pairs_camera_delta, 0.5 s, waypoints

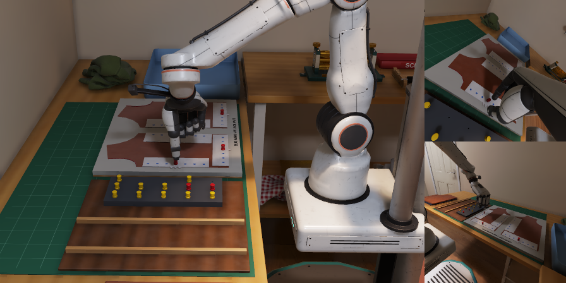R -96 20 1516, -1 92 39, 0 -39 92, 7, tips 21 47 177, 22 88 178, 9 62 106, -14 57 94, -31 55 84. Base. Camera 785, 1 -89 -46

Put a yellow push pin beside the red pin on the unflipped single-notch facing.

position x=-2 y=+1 z=+0 rotation rx=-0.1 ry=+0.7 rz=-0.2 grip=-1 thumb thumb_x=+0 thumb_y=+0 thumb_z=+0 index index_x=+0 index_y=-1 index_z=+0 middle middle_x=+0 middle_y=+0 middle_z=+0 ring ring_x=+0 ring_y=+0 ring_z=+0 little little_x=+1 little_y=-1 little_z=+0 | base forward=-16 left=+0 turn_left=+0.0
